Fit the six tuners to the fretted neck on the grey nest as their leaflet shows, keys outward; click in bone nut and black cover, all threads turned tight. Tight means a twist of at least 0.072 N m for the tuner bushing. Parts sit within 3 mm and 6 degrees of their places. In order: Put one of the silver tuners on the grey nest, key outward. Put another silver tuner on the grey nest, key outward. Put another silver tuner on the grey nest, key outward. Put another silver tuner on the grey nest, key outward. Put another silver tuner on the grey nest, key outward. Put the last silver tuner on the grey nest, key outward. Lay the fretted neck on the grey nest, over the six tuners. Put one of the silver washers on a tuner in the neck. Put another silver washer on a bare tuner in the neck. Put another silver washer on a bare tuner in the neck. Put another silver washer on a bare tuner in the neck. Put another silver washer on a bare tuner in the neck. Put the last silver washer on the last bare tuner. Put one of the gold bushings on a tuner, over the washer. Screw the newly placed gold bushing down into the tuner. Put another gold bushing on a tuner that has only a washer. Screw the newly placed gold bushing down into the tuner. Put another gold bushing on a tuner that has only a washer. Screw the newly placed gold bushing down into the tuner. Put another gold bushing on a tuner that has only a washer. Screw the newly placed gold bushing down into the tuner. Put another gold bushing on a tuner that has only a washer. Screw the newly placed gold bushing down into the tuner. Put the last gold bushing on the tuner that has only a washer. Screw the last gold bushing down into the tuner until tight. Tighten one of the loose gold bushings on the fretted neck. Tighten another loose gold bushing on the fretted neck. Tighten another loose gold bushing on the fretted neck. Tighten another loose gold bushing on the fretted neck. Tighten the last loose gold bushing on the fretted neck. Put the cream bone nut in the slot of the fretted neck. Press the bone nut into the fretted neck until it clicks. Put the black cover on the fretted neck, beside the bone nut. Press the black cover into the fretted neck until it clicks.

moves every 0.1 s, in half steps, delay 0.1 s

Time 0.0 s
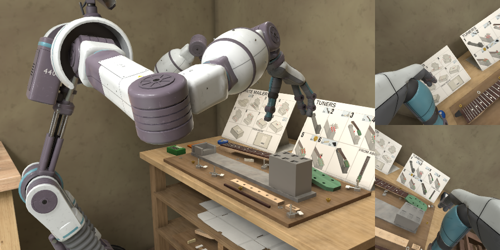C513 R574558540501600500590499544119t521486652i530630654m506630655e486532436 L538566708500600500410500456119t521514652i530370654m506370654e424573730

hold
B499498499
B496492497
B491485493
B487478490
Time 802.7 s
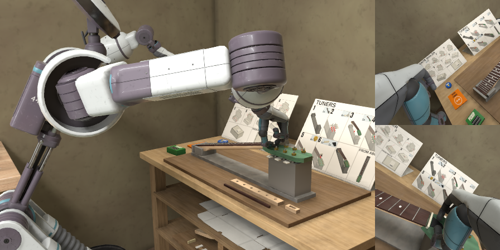C513 R575597585507600504586492550007t524537634i527573636m509555583e537513458 L478552720500600500407500464041t521484647i522399648m509446593e346537717

hold
Rt500503499i500498500
hold
Rt500502501i500499501m500500510
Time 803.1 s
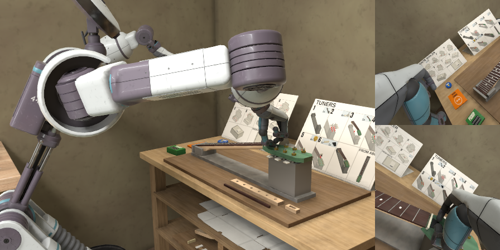C513 R575596585507600504586492550000t525541632i528569634m509555583e537513458 L478552720500600500407500464041t521484647i522399648m509446593e346537717

Rt500504501i500497501
Rt500505501
R500500498t499505500m500500502
Rt499505500i500499500
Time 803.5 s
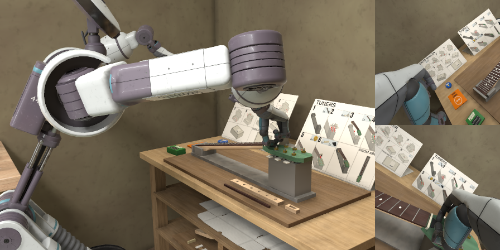C513 R575596585507600504586492550000t525546633i528566636m509555593e537513458 L478552720500600500407500464041t521484647i522399648m509446593e346537717

Rt500505500
Rt501500500i499503500
Rt500496500i499506500
Rt500492499i499509499
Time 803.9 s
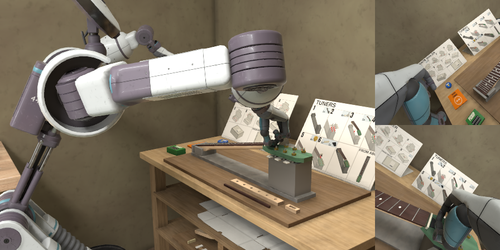C513 R575596584507600504586492550000t524548634i527568636m509554593e537513458 L478552720500600500407500464041t521484647i522399648m509446593e346537717

Rt500490500i499510500
Rt500490501i499509500
Rt500494500
hold
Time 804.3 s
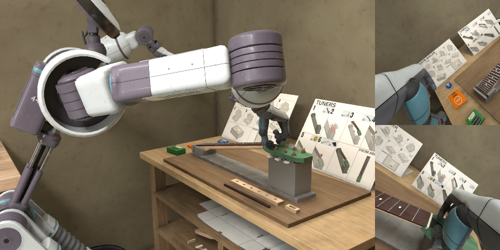C513 R575596585507600504586492550010t524537634i526580636m509554593e537513458 L478552720500600500407500464041t521484647i522399648m509446593e346537717

hold
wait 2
R500500500500502500500
hold
R500498500500500500500t500499500i500501500
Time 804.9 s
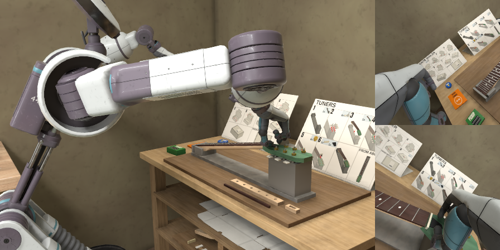C513 R575596584507600504587492549012t524536633i526581636m509554593e537513458 L478552720500600500407500464041t521484647i522399648m509446593e346537717

R500476500500498500500t500495500i499504499
R500448498500498502500t500492502i499507500
R490426479498500504500t500491502i499510500e480462476
R478418454498500504500t499490505i498510505e465458449
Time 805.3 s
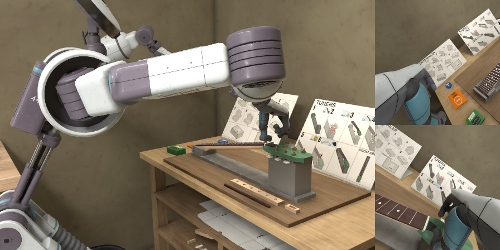C513 R575589584506600503586493550021t524529634i525587635m509554593e536511457 L478552720500600500407500464041t521484647i522399648m509446593e346537717

R468424431497500506500t498492505i498508506
R463434418497500506500
R463438416497500506500
R465442420495500506500
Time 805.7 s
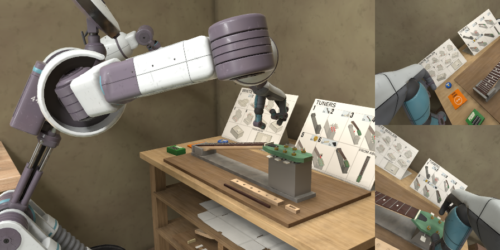C513 R567574569504600502586496550035t522520639i523596641m509554593e527505444 L478552720500600500407500464041t521484647i522399648m509446593e346537717

R472454437495500506500e455494444
R478466456497500506500t501500500
R488482475
hold
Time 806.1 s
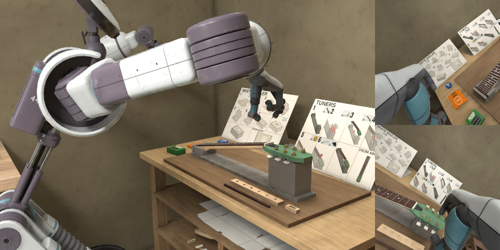C513 R561565557501600501586499550035t523520640i523596641m509554593e517505430 L478552720500600500407500464041t521484647i522399648m509446593e346537717

hold
hold
hold
hold
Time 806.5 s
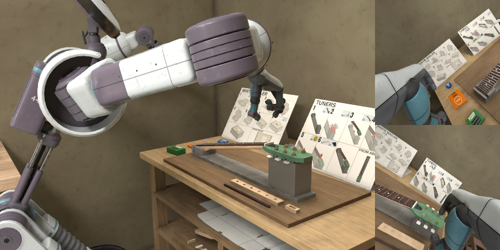C513 R561565557500600500586500550035t523520640i523596641m509554593e516505430 L478552720500600500407500464041t521484647i522399648m509446593e346537717

hold
hold
hold
hold
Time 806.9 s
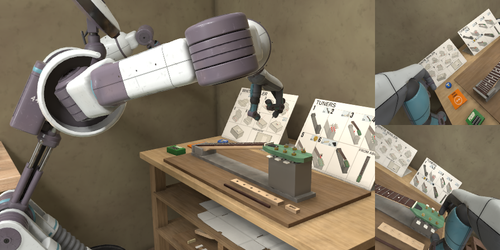C513 R561565557500600500586500550035t523520640i523596641m509554593e516505430 L478552720500600500407500464041t521484647i522399648m509446593e346537717

hold
hold
hold
hold
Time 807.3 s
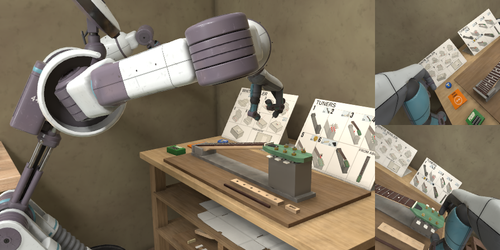C513 R561565557500600500586500550035t523520640i523596641m509554593e516505430 L478552720500600500407500464041t521484647i522399648m509446593e346537717

done
